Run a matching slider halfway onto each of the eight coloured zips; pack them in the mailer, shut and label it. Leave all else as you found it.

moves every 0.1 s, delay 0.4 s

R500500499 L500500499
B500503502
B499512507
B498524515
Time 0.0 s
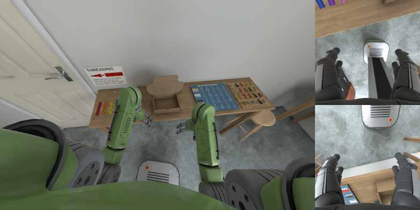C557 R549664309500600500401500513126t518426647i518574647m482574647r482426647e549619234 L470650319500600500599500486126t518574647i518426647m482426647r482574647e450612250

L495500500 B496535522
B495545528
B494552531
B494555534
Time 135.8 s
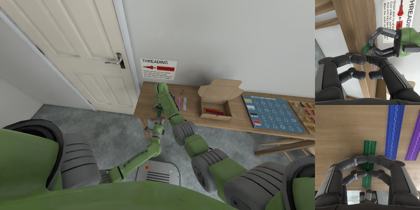C557 R505686366501600504599500489000t518494632i518505632m482509630r482491630e531619291 L503682340515526595520405523000t501494644i518489608m482489609r482512609e431642239

R532473497499513500500
R545482496499519500500 L501499501498500500500
R551488495499521500500 L506493509491499501500
R552490495499521500500 L512487518483498502500
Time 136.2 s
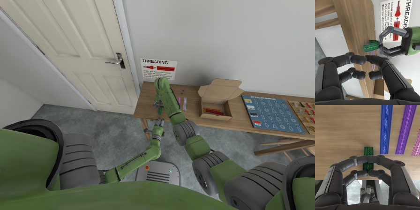C557 R507672366500600504599501486000t518494632i518505632m482509630r482491630e533616290 L503681338515526595520405523000t500499646i518489608m482489609r482512609e431642240

R552491496499521500500 L517487530477498503500
R553490496499521500500 L520490541474498503500
R553490496499521500500 L521492545473498504500
R552491496499521500500 L521492544473498504500
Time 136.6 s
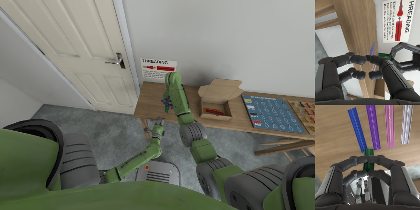C557 R529664364500600503590501456000t518494632i518505632m482509630r482491630e541617287 L505678343513538591521409535000t500500647i518489608m482489609r482512609e435642241

R551491495499521500500 L519492540475498503500
R551490495500521500500 L515493534479498503500e541483558
R550490495500521500500 L510494523485499502500e528485544
R550490495499521500500 L506496513491499501500e517488528
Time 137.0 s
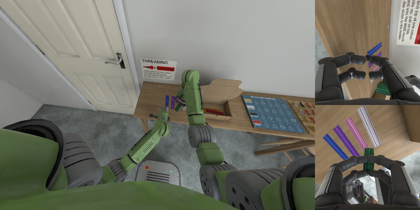C557 R552660362500600502571502430000t518494632i518505632m482509630r482491630e550616286 L513676361507571570523431568000t500500647i518489608m482489609r482512609e458641260

R551491496499521500500 L502497505496500500500e508493513
R551494496499521499500 L499499500499500500500e503497505
R551496497499521499500 Le502500502
R551498499500521499500 L499500499500500500500
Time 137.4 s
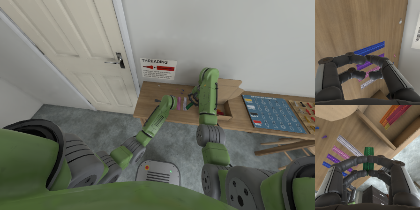C557 R572656360500600502549502413000t518494632i518505632m482509630r482491630e559614286 L518674371504585552523449582000t500500647i518489608m482489609r482512609e471634278

R551499500500521500500
R549501499500520500500
R543509499500517499500
R532520498500513499500 L499499499
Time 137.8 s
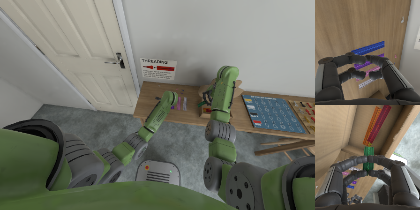C557 R595654360500600501518501402000t518494632i518505632m482509630r482491630e570611290 L519673372504586550523450584000t500500647i518489608m482489609r482512609e471634280

R516531499500507499500
R504538499
R498537499501500499500
R497531500
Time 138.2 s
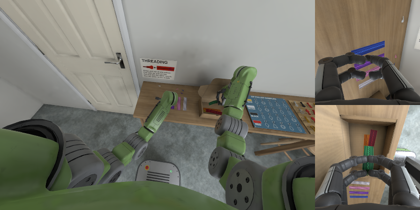C557 R615658360499600500490500401000t518494632i518505632m482509630r482491630e579609293 L518674372504587550523451584000t500500647i518489608m482489609r482512609e471634279

R497524499
R498519499
R498515499
R499513499
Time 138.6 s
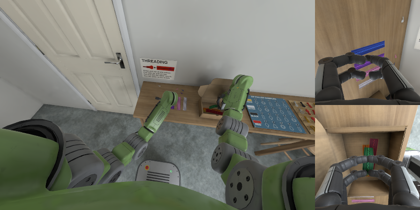C557 R618673359500600500485499401000t518494632i518505632m482509630r482491630e580614293 L518674372504587550523451584000t500500647i518489608m482489609r482512609e471634279

R499508499
hold
Rt500502497i500496496m500497498r500503498
Rt500496498i500503497m500501499r500499499
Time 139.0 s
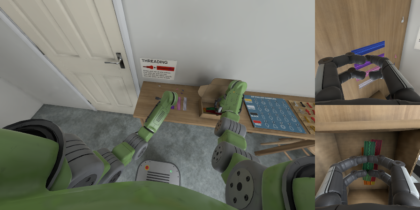C557 R618683360500600500486500401000t518494632i518505632m482509630r482491630e579616292 L518674372504587550523451584000t500500647i518489608m482489609r482512609e471634279

Rt500493499i500508499m500505500r500495500
Rt500493500
Ri500506501m500504501r500496501
Ri500503500
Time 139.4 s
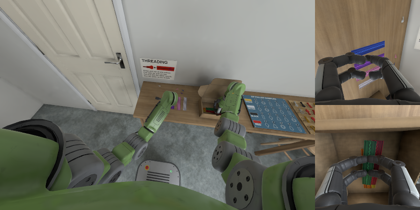C557 R618683360500600500486500401000t518492630i518507630m482509630r482490630e579616292 L518674372504587550523451584000t500500647i518489608m482489609r482512609e471634279

hold
hold
hold
hold
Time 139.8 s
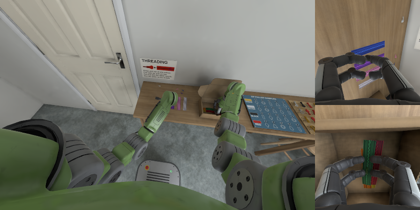C557 R618683360500600500486500401012t518486631i518514631m482514631r482486631e579616292 L518674372504587550523451584000t500500647i518489608m482489609r482512609e471634279

hold
R497498499 L498499499
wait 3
R499490499 L499508499
R499479499 L498516499
R499466499 L498520498
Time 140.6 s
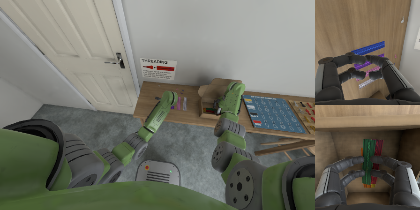C557 R618683360500600500486500401012t518486631i518514631m482514631r482486631e579616292 L518673372504587550523451584000t500500647i518489608m482489609r482512609e471634279

R496460499t500498500i500502500m500502500r500498500 L498519498
R480467502500504500500t500497500i500503500m500503500r500497500 L499514499
R466481504499507500500 L499509498
R474492503499505500500 L498504492
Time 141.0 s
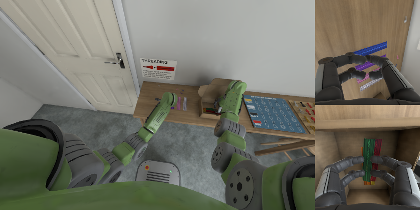C557 R617677360500600500486500401012t518486631i518514631m482514631r482486631e579615292 L518678372504587550523451584000t500500647i518489608m482489609r482512609e470635279

L497502484
L497501472t500498499
L497501462
L496501457t500497499
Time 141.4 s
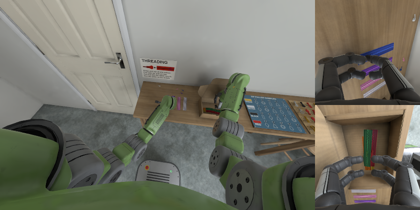C557 R609666361501600500480501402017t518483631i518516631m482516631r482484631e574615292 L518684372504586550523450584000t500501647i518489608m482489609r482512609e469636277

R495499499500501500500 L495501457t500496499
R475502502500505500500 L495501461
R455506506500509500500 L495502467t501497498
R446507508500511500500 L496502478
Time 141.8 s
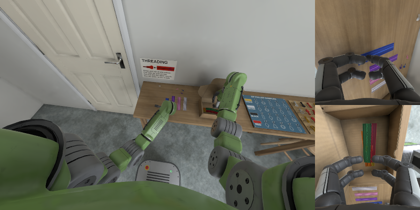C557 R608666361500600500479500402018t518483631i518517631m482517631r482483631e574614292 L517684359504586550523450583000t500502647i518489608m482489609r482512609e464639267

R444507508500512500500 L497501488t501497498
R445508508500512500500 L499498495
R446508507500511500500 L499494497
R446508507501511500500 L500489499t500499500
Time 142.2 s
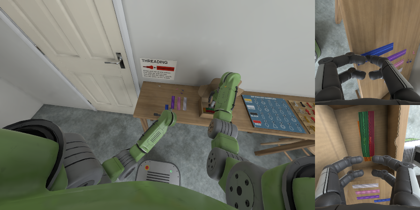C557 R595668363500600500470500405018t518483631i518517631m482517631r482483631e567618292 L516684344504586551523450583000t500501647i518489608m482489609r482512609e458640259

R446508507501511501500 L498485500499501500500t500501501
R446508507500511501500 L490481504495501501500t499502501
R446507508500511500500 L482477509490502501500
R448508508500511500500 L477478514487503501500
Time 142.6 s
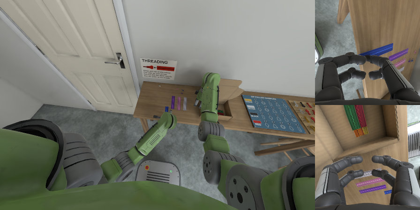C557 R571671367501600500454500411018t518483631i518517631m482517631r482483631e557622292 L515682342504587550523451584000t501498645i518489608m482489609r482512609e458640258

R453508508500510501500 L475481515486503502500
R464506506501508501500 L479485512488502502500
R477503503501505501500 L486489508492501501500
R489501500 L493494503496500501500
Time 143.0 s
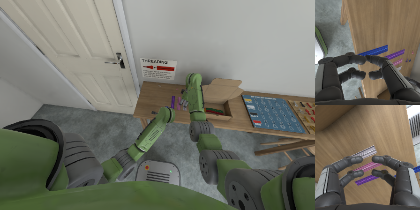C557 R545676371501600499438500422018t518483631i518517631m482517631r482483631e547622295 L509673346505592538527462588000t500500646i518489608m482489609r482512609e460637264

R497498499501501500500
R500499498
hold
hold
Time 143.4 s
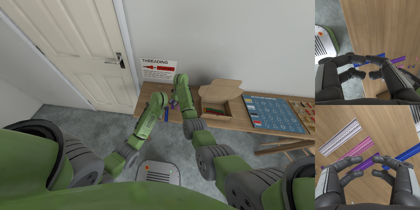C557 R534678373501600500431500427018t518483631i518517631m482517631r482483631e543620296 L503668349504596526529474592000t500500646i518489608m482489609r482512609e463633270

hold
R501499499 L500500499
R501499499 L501500499
hold
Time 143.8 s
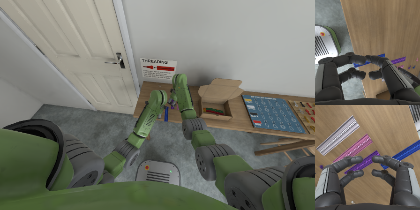C557 R534678373501600500431501428018t518483631i518517631m482517631r482483631e542621296 L502668349503597526529474592000t500500646i518489608m482489609r482512609e462633271

hold
hold
B503499500
B510497500
R501500500 B521495500
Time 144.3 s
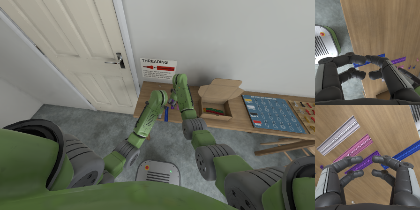C557 R534678373501600500431501428018t518483631i518517631m482517631r482483631e542621296 L503669349503597526529474592000t500500646i518489608m482489609r482512609e463633271

B532492499
B541490499
R502503503499500501500 B546489499
B547489499
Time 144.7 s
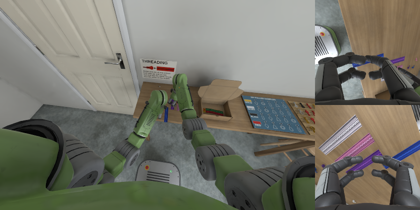C556 R534677374501600501431501428018t518483631i518517631m482517631r482483631e543621299 L503668351504596526529474592000t500500646i518489608m482489609r482512609e464633273

B545489499
B540490500
B533491500
B524494499
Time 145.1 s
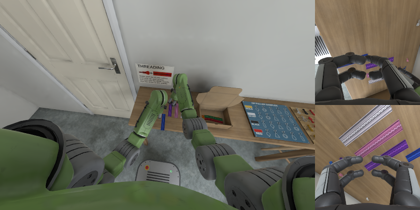C557 R534679373500600500431500428018t518483631i518517631m482517631r482483631e542620296 L502669349503597525529475592000t500500646i518489608m482489609r482512609e462633270

B514497499
hold
hold
hold
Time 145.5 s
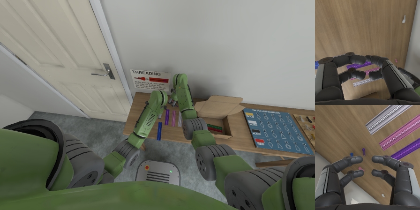C557 R534678372500600500431500428018t518483631i518517631m482517631r482483631e542621295 L502669348503597526529475592000t500500646i518489608m482489609r482512609e462633269

hold
hold
hold
hold
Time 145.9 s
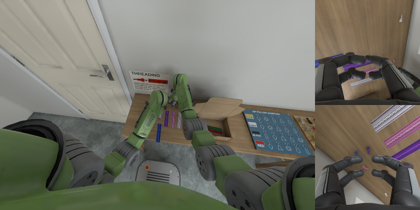C557 R534678373500600500431500428018t518483631i518517631m482517631r482483631e543621297 L503668349503597526529474592000t500500646i518489608m482489609r482512609e463633271

hold
hold
hold
R508500499
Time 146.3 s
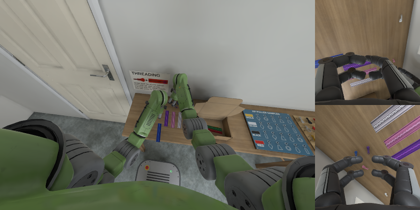C557 R534678373500600500431500428018t518483631i518517631m482517631r482483631e542620296 L502669349503597526529475592000t500500646i518489608m482489609r482512609e462633270

R516502499
R522503498
R525502498
R521501498
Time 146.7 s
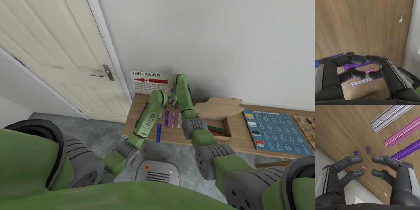C557 R535678373500600500431500428018t518483631i518517631m482517631r482483631e543621297 L503668349503597526529474592000t500500646i518489608m482489609r482512609e463633271

R514501498
R507500498
hold
hold
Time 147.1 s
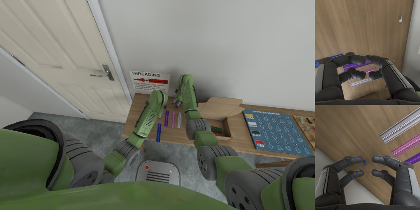C557 R545680373500600500431500428018t518483631i518517631m482517631r482483631e547622295 L502669349503597526529474592000t500500646i518489608m482489609r482512609e462633270

hold
hold
R499507500500501500500
R498514501500502500500
R497514500
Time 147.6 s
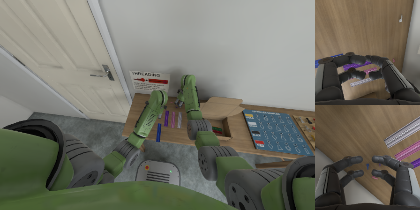C557 R547680372500600500431500428018t518483631i518517631m482517631r482483631e548622295 L503669349503597526529474592000t500500646i518489608m482489609r482512609e463633270

R498509500501501500500
R499507499
R500505499
hold
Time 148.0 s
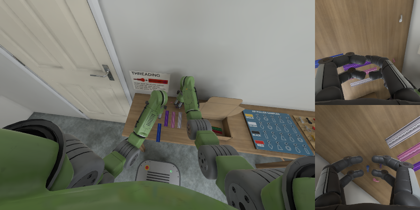C557 R546684373500600500430500429018t518483631i518517631m482517631r482483631e548622296 L502669349503597526529474592000t500500646i518489608m482489609r482512609e462633271

hold
hold
Rt500507500i500495500m500495500r500505500
hold
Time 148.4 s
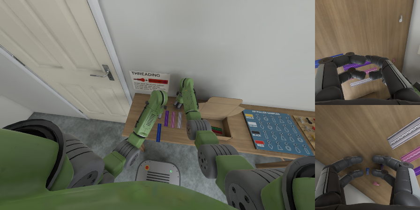C557 R546687373500600500429500429018t518483631i518517631m482517631r482483631e548623296 L503669349503597526529474592000t500500646i518489608m482489609r482512609e462633271

Ri500495500m500495500r500505500
Rt500504500i500495500m500495500r500505500
Ri500495500m500495500r500505500
Rt500503500i500495500m500495500r500505500
Rt500504500i500495500m500495500r500505500
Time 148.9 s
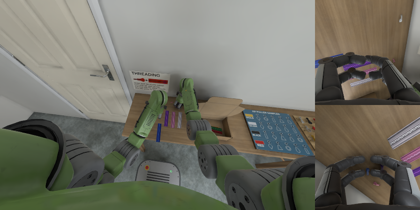C557 R546687373500600500429500429007t518490631i518512631m482512631r482488631e548623296 L503669349503597526529474592000t500500646i518489608m482489609r482512609e463633271

Rt500500499i500499499m500498499r500502499
Rt500502498i500495497m500494496r500506496
Rt500500498i500498497m500496496r500504496
Rt500502498i500496497m500494496r500506496
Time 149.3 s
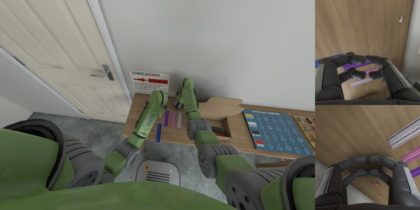C557 R546687373500600500429500429000t518493631i518507631m482509632r482491632e548623296 L503669349503597526529474592000t500500646i518489608m482489609r482512609e463633271

Rt500500499i500499499m500496497r500504497
Rm500496498r500504498
R500495499 L495499500
R500489499 L487499501500499500500
R495486497500494500500 L476499503499497500500
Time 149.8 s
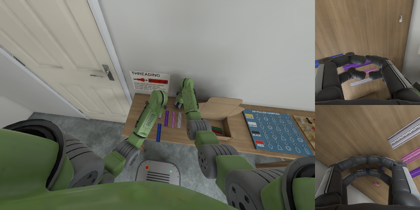C557 R546687373500600500429500429000t518493630i518506629m482509631r482491631e548623295 L503669349503597526529474592000t500500646i518489608m482489609r482512609e463633271

R488487494500485500500 L465499505499496500500
R481491492500475500500 L457499507499495500500
R476496489500468499500 L453500507499495500500
R473498488501465500500 L452499508499495500500
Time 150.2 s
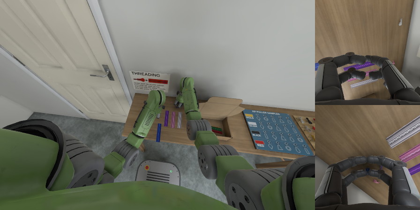C557 R545684373500600500432500427000t518492630i518506629m482509631r482491631e547622295 L497668350503597525527475593000t500500646i518489608m482489609r482512609e461633270

R472499488501464500500 L452499507499494501500
R473499488500464500500 L453499507499494501500
R474499488500464499500 L453499508499495501500
R473498489501465499500 L456499507499495501500
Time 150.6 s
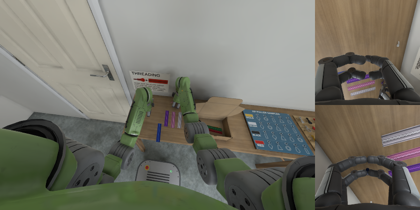C557 R535681369500600501470501404000t518492630i518506629m482509631r482491631e544624291 L477668354502597523520477595000t500500646i518489608m482489609r482512609e456633269

R473498489500465500500 L463499506499496501500
R473499488500464500500 L473499504499497501500
R474499488501464500500 L483499502500498501500
R474499488500464499500 L491499501
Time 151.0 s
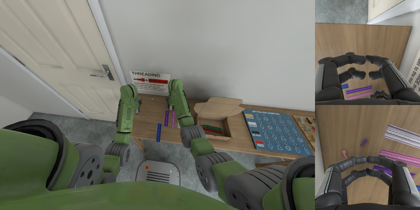C557 R523681364501600502525502403000t518492630i518506629m482509631r482491631e539625287 L456668357500598522512479597000t500500646i518489608m482489609r482512609e452632271

R474498489500464499500 L497499499500499501500
R474499488500465500500
R474499488500465500500
R478498490501470500500
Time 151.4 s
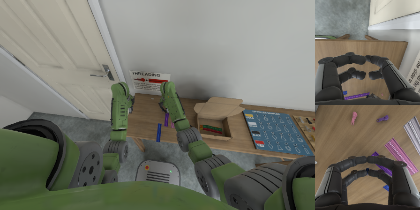C557 R511681359501600502572501431000t518492630i518506629m482509631r482491631e535625285 L448668359499598521510479597000t500500646i518489608m482489609r482512609e451632273

R484499492501477500500
R489500494500484500500
R493499497500490500500
R497499498500495500500
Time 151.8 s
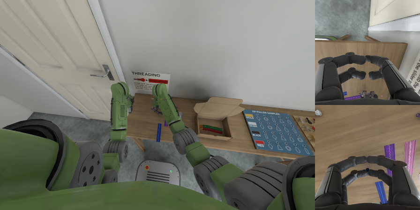C557 R500680355500600503597501475000t518492630i518506629m482509631r482491631e531625282 L447668359498598521509480598000t500500646i518489608m482489609r482512609e451632273

hold
R501499499
hold
hold
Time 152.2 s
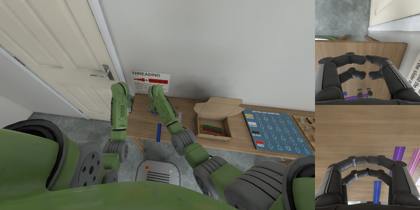C557 R496680354500600503600500492000t518492630i518506629m482509631r482491631e529624282 L447668359498598521509480598000t500500646i518489608m482489609r482512609e451632273

L501499499
hold
L502498499
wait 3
B497499500
B486496500
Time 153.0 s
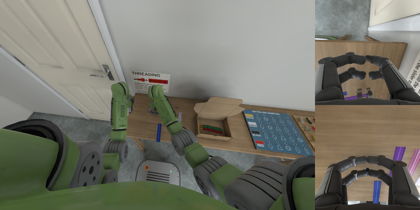C557 R496680354500600503600500492000t518492630i518506629m482509631r482491631e529624282 L448668359498598521509480597000t500500646i518489608m482489609r482512609e451632273

B472492501
B459489501
B450487502
B445485502
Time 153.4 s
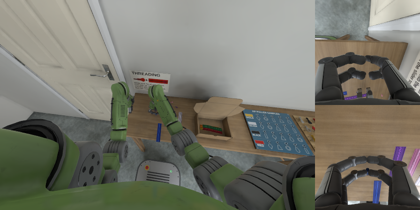C557 R497681352500600503600500492000t518492630i518506629m482509631r482491631e530624280 L448669358498598520509480598000t500500646i518489608m482489609r482512609e451632271

B446485502
B452487501
B462490501
B475494501
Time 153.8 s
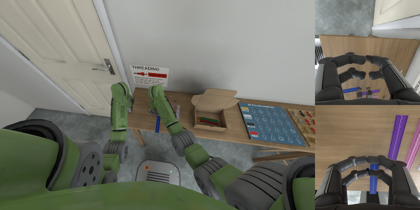C557 R496680354500600504600500492000t518492630i518506629m482509631r482491631e529625285 L448668359498598521509479597000t500500646i518489608m482489609r482512609e451632276

B490497500
hold
hold
hold
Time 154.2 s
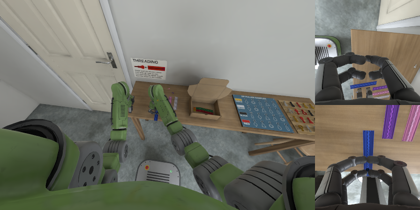C556 R496680355500600504600500492000t518492630i518506629m482509631r482491631e529624284 L448668360498598521509479597000t500500646i518489608m482489609r482512609e451632275

hold
hold
hold
hold
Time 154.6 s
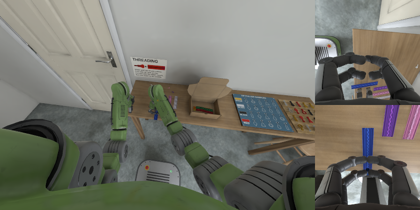C557 R497681353500600503600500492000t518492630i518506629m482509631r482491631e529624281 L448669358498598520509480598000t500500646i518489608m482489609r482512609e451632272

hold
L501500501
hold
hold
